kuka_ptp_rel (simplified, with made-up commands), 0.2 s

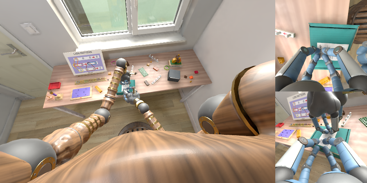R joints -6 -30 -17 117 -2 -24 145, 506 1 882, 83 36 -44, -17 -58 -79, 22, tips 0 -21 179, 20 0 179, 0 21 179, -21 0 179. L joints -11 20 -17 86 6 -105 65, 627 -5 844, 0 0 -100, -81 -59 0, 16, tips 0 18 179, 17 -1 179, 1 -18 179, -18 0 179. Torso joints 488. Base. Camera 92 -13 1711, 42 -9 -90, -22 -98 0

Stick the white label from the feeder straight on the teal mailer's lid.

R: PTP_REL {A1 -5.28, A2 -2.17, A3 6.06, A4 2.96, A5 3.32, A6 -0.23, A7 -0.69}
R: GRIP(21.2)
L: GRIP(22.5)
